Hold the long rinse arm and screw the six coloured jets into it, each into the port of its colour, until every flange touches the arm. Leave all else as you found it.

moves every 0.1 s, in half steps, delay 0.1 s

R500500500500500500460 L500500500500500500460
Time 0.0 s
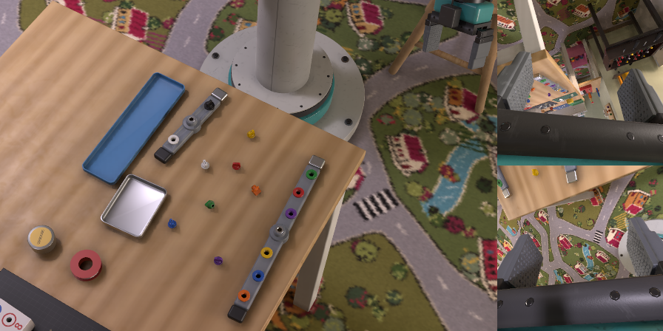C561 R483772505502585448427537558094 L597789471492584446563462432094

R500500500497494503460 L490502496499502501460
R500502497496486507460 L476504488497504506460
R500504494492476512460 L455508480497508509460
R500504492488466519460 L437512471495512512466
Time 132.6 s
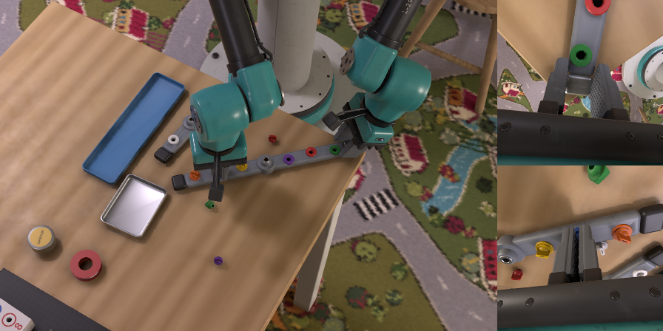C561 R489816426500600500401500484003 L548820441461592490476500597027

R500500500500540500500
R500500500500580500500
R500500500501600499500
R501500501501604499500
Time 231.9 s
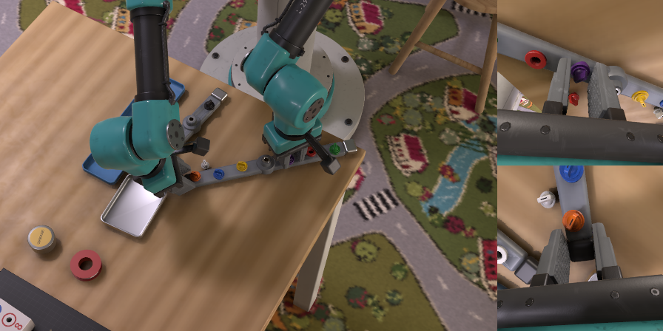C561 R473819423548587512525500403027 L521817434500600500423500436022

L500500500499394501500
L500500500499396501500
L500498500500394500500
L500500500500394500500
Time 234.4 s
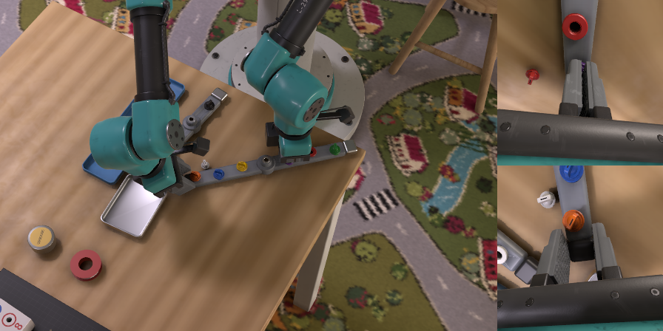C561 R473819423548587512525500403027 L521817434500600500482500402003

L500500500500604500500
L500500500500602500500
L500500500500602500500
L500500500500602500500
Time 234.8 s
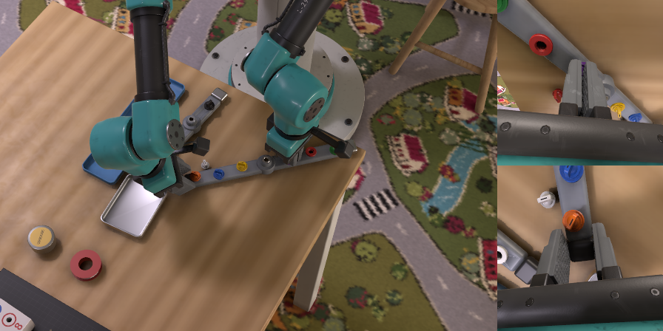C561 R473819423548587512525500403027 L521817434500600500424500436003

L500500500500602500500
L500500500500602500500
L500500500499604499500
L500500500499604499500
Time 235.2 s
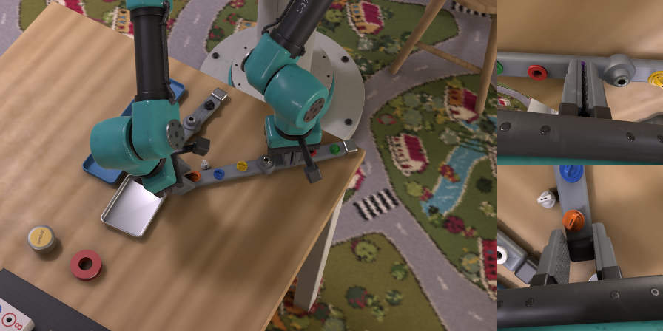C561 R473819423548587512525500403027 L521817434500600500400500507003

L500500500501604499500
L500500500501600499500
L500500500500602500500
L500500500500602500500
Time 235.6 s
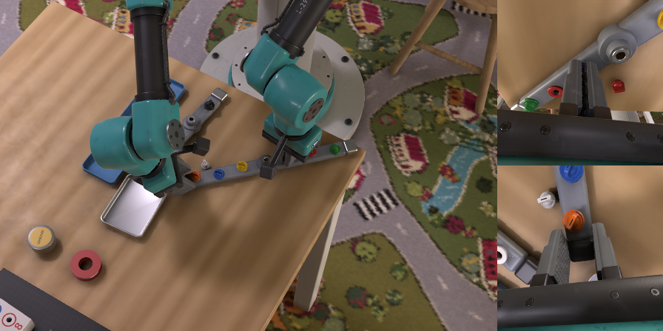C561 R473819423548587512525500403027 L521817434500600500434500575003

L500500500500602500500
L500500500500602500500
L500500500500602500500
L501500499500602500500
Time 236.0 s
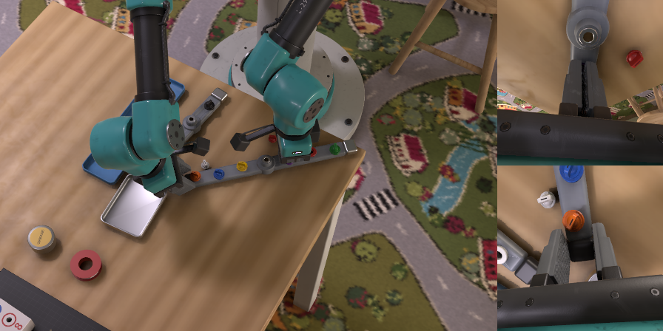C561 R473819423548587512525500403027 L521817434500600500505500600003

L501500499500602500500
L500500500500598500500
L500500500499580499500
L500500500500564500500
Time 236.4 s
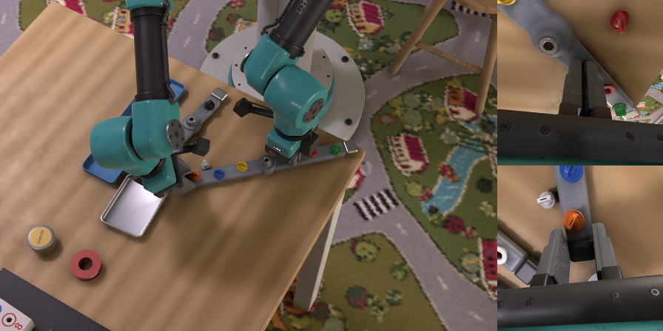C561 R473819423548587512524500403027 L521817434500600500571500570003

L500500500500550500500
L500500500500542500500
L500500500500538500500
L500500500500532500500
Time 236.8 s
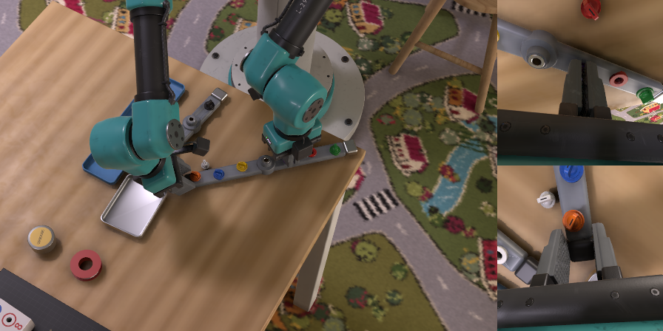C561 R473819423548587512524500403027 L521817434500600500592500540003

L500500500500522500500
R500500500500500500500 L500500500500496500500
hold
L500500500500498500500
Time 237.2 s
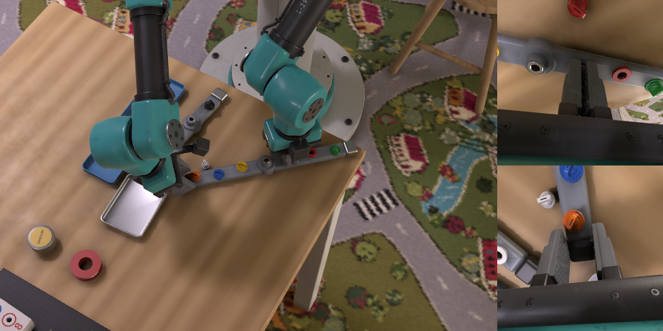C561 R473819423548587512524500403027 L521817434500600500594500534003

hold
hold
L500500500500502500518
hold
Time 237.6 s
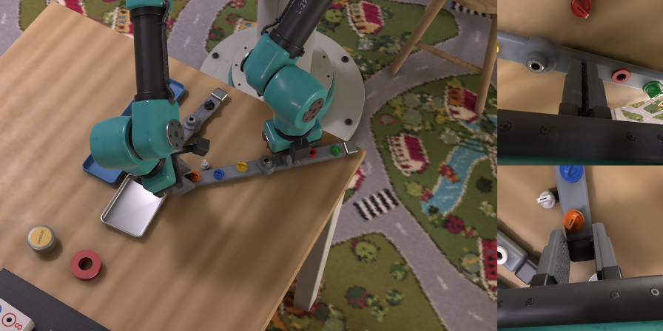C561 R473819423548587512524500403027 L521817434500600500594500533009

L500500500500500500500
hold
hold
hold
L500484500
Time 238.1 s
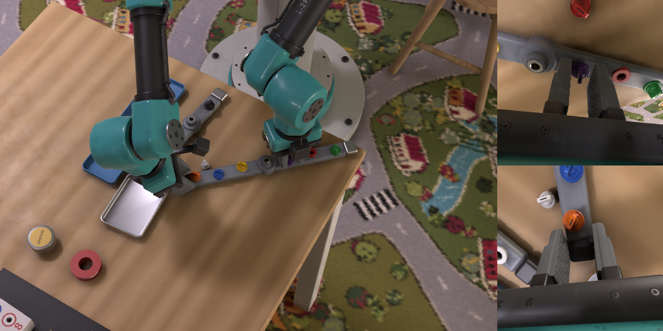C561 R473819423548587512524500403027 L521817434500600500594500533021

L499466501500498500496
L493460513500480500500
L487464526500462500500
L483478536500448500500
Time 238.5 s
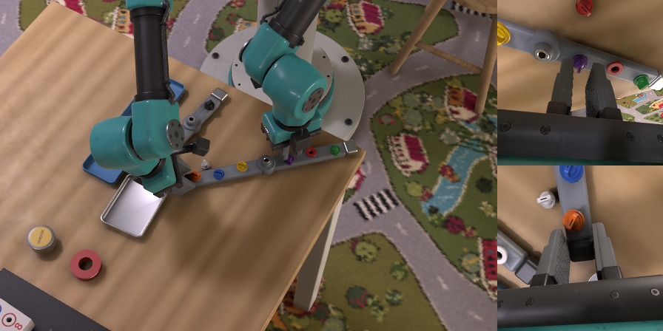C561 R473819423548587512524500403027 L520809436500600500588500547017

L479492540500438500500
L480500536500442500500
L484504529500454500500
L489508523501468501500
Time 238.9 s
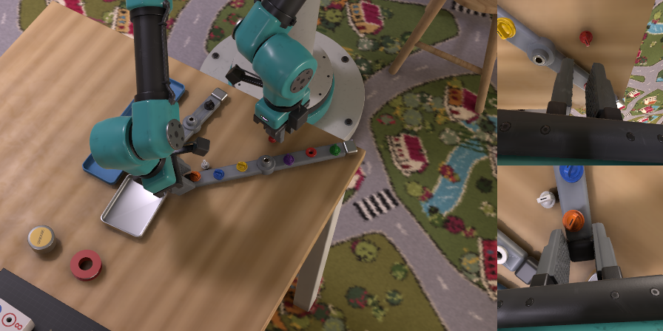C561 R473819423548587512524500403027 L515809445500600500559500580017

L492510514501478501500
L497506506
hold
hold
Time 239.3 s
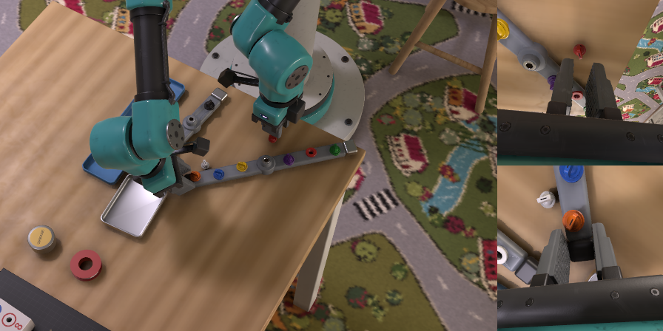C561 R473819423548587512524500403027 L515810446500600500554500584017

hold
L500496500500492500500
L497490500500484500500
L497492500500474500500
L497496500499464501500
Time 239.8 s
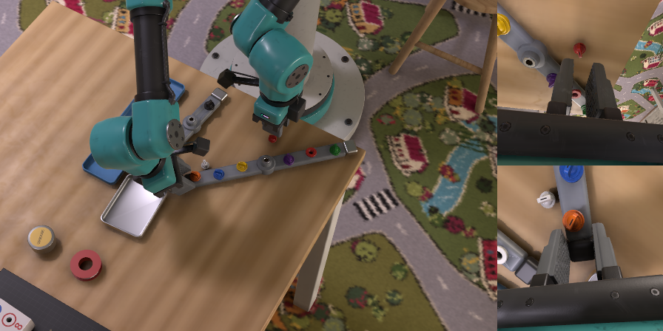C561 R473819423548587512524500403027 L514809446500600500547500588017

L497500500500462500500
L497502500500464500500
L497506500500474500500
L499508501501484499500
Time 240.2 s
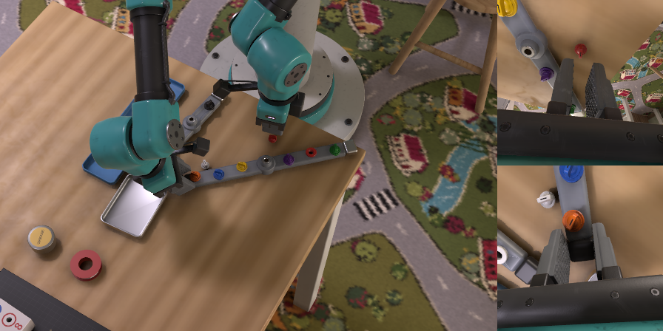C561 R473819423548587512524500403027 L514809446499600500521500598017

L500506500501492499500
hold
L500502500
hold
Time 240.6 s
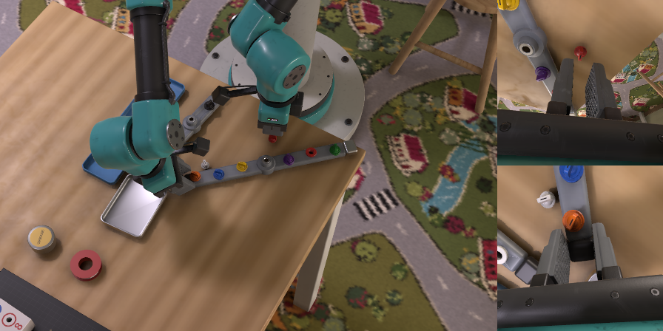C561 R473819423548587512524500403027 L514810446500600500516500599017

hold
hold
L500510500
L500524500
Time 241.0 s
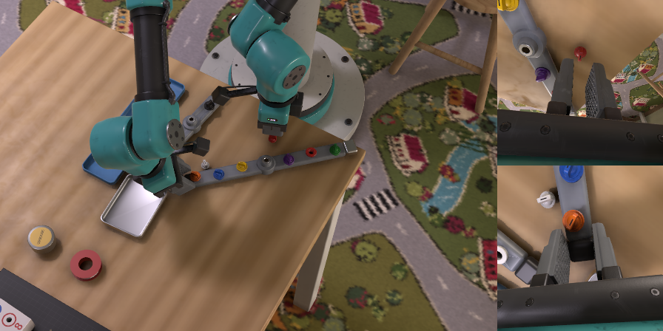C561 R473819423548587512524500403027 L514811446500600500516500599017

L500534500500502500500
L500538500
L499532499
L500524500
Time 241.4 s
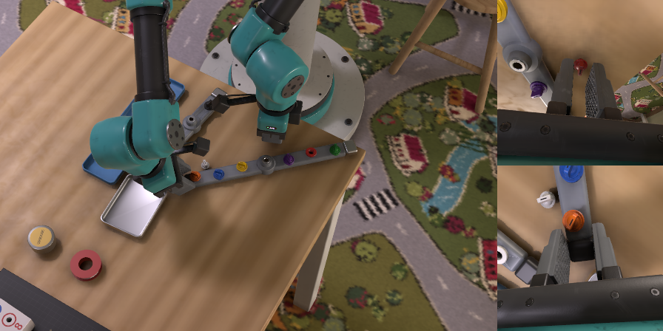C561 R473819423548587512524500403027 L514818446500600500517500599017

L500512500
hold
hold
L499500501500500500483
hold
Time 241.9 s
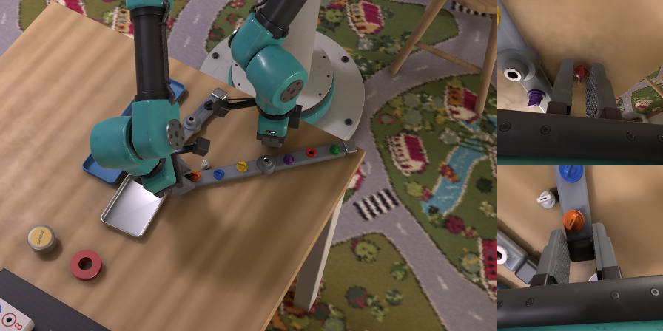C561 R473819423548587512524500403027 L514820446500600500517500599017

L500500500
hold
hold
hold
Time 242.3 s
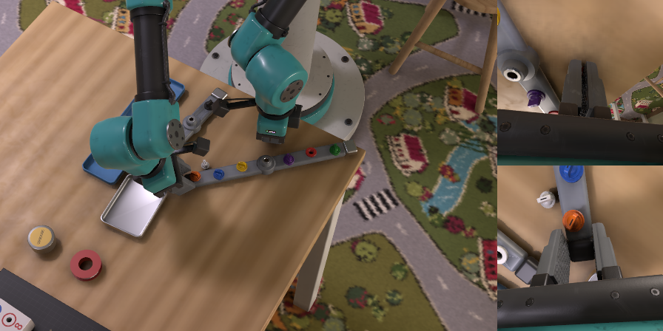C561 R473819423548587512524500403027 L514820446500600500517500599003

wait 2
L500484500
L500466500500498500500
L501450499499492501500
L507446496499480501500
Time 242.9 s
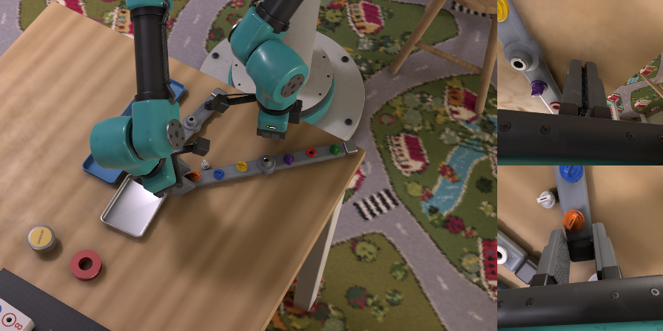C561 R473819423548587512524500403027 L514813446500600500514500599003

L519460491500450500500
L529482486500418500500
L533496485500404500500
L532498486501404501500
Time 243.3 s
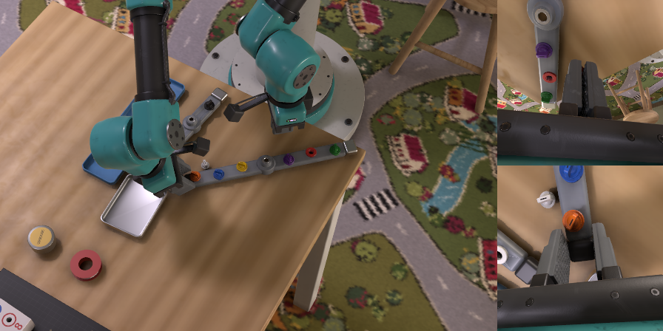C561 R473819423548587512524500403027 L519808444500600499462501593003

L533496485501402501500
L536496485501400499500
L533496485501406499500
L529498486500416500500
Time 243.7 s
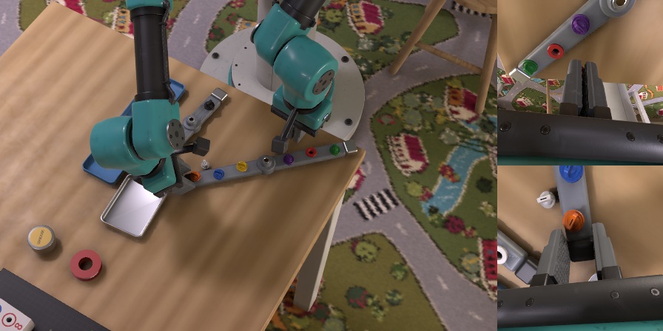C561 R473819423548587512524500403027 L527807440500600500407500537003

L525498488500426500500
L519496491500440500500
L514498494500456500500
L510498495500470500500
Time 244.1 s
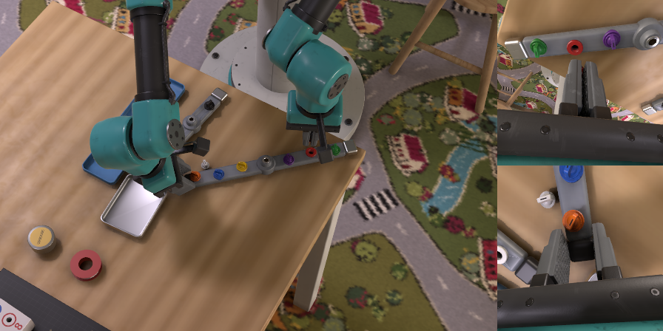C561 R473819423548587512524500403027 L531806438500600500400500499003

L506500497500484500500
hold
hold
hold
L501516501500502500500
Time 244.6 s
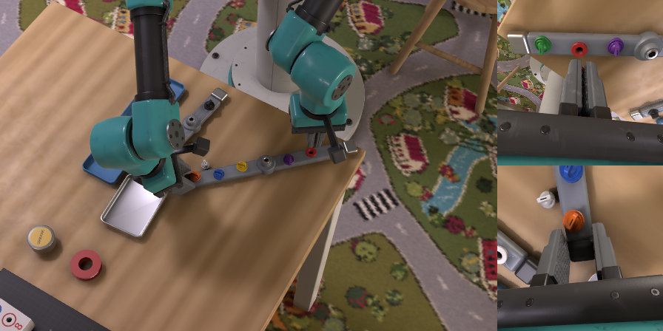C561 R473819423548587512524500403027 L532806438500600500400500492003

L501532501500504500500
L503536500500504500500
L500532500
L500528500
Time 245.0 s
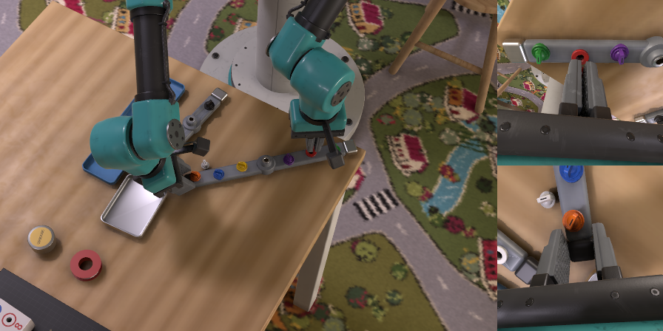C561 R473819423548587512524500403027 L532812438500600500400500494003

L500520500500508500500
L500508500500544500500
L500502500500584500500
L500502500500602500500
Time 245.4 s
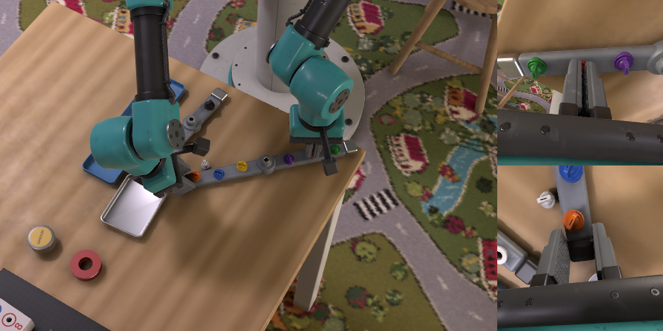C561 R473819423548587512524500403027 L532816438500600500401500517003

L501502501500604500500
L501502501500606500500
L503502500500606500500
L501502499500606500500
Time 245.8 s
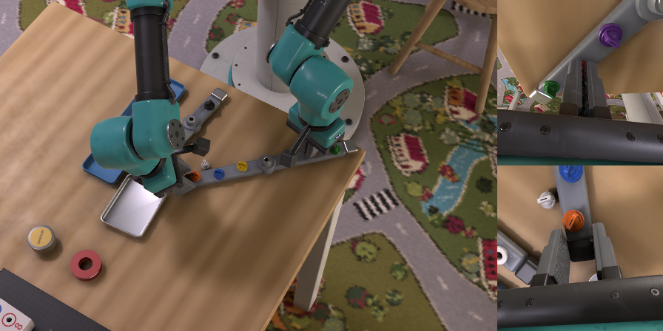C561 R473819423548587512524500403027 L532816438500600500443500582003

L501502499499604499500
L500502500499606499500
L501502501500606500500
L501502501500604500500
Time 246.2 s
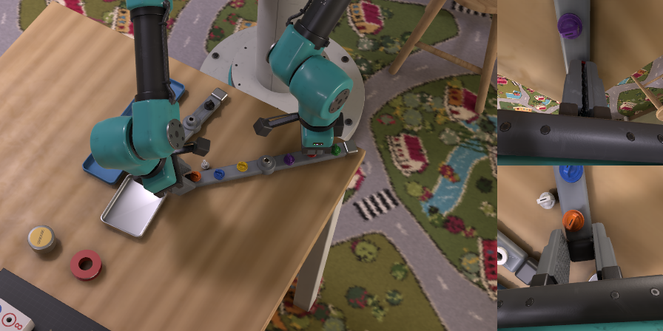C561 R473819423548587512524500403027 L532816438500600500520500598003

L500502500500604500500
L500502500501606499500
L500502500500604500500
L500502500500604500500
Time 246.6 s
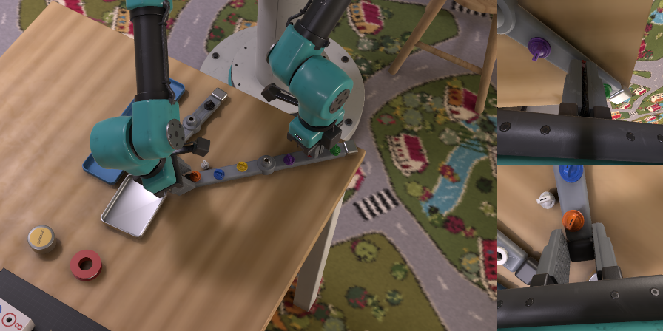C561 R473819423548587512524500403027 L532816438500600500584500555003

L500502500500604500500
L500502500500606500500
L500502500500604500500
L500502500500594500519
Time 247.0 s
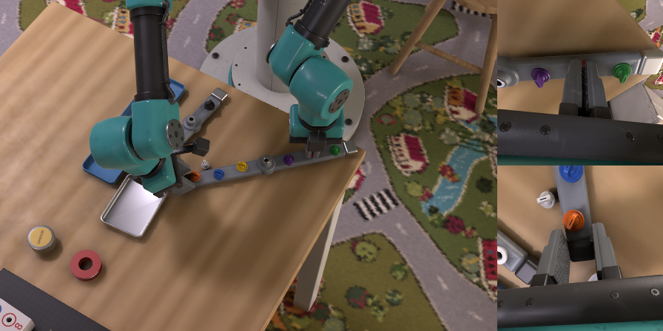C561 R473819423548587512524500403027 L532816438500600500598500479003

L500502500500558500500
L500502500500512500500
L500500500500456500500
L500500500500414500500
